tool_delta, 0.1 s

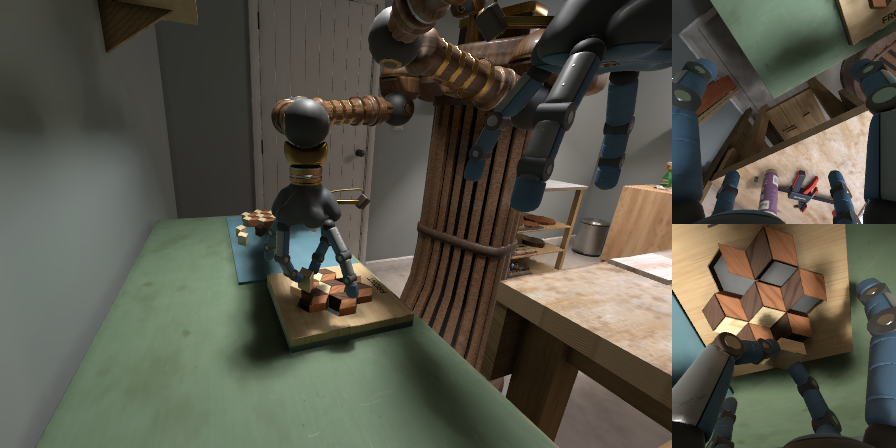R -49 278 564, 1 100 1, -63 2 -78, 23, tips 0 -21 178, 115 0 177, 0 22 178, -115 0 177. L 247 44 313, 0 100 0, -59 0 81, 195, tips 0 110 179, 110 0 179, 0 -110 179, -110 0 179. Base. Camera 377, 1 30 95, 100 -4 0

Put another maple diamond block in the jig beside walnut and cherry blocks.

R511510507498500500486t500511495i501500499m500484492r500500500 L500500500 B500500500
